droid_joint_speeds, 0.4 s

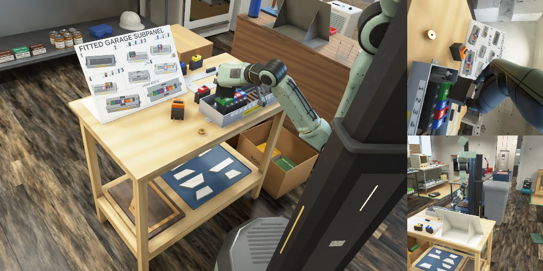R joints -64 -10 143 -26 -76 -44, 375 315 166, 79 -12 -60, 15 99 1, 23, tips 20 26 149, 21 83 150, 8 54 76, -13 51 68. Torso joints 608. Base. Camera -681 572 797, 75 -14 -64, -9 -99 10

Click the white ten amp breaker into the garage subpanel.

[0.13, 0.27, -0.23, -0.75, -0.46, 0.56, 0.93, 0.000, 0.000, 0.000, 0.000, 0.000, 0.000, 0.000, 0.000, 0.000, 0.000, 0.000, 0.000, 0.000, 0.000, 0.000, 0.000]
